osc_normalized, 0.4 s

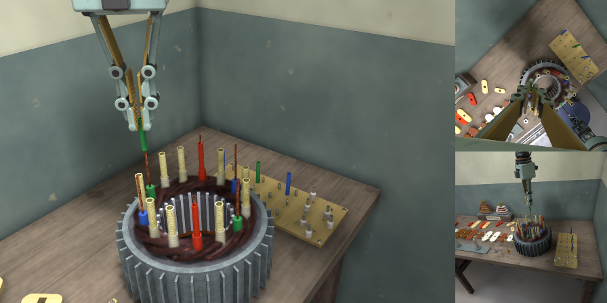R 919 -24 294, 0 0 -100, -77 -64 0, 8. Camera 467 335 565, 52 -67 -52, -79 -61 -1

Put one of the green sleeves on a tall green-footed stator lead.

[0.000, -0.002, -0.268, 0.000, 0.000, 0.000, 0.94]
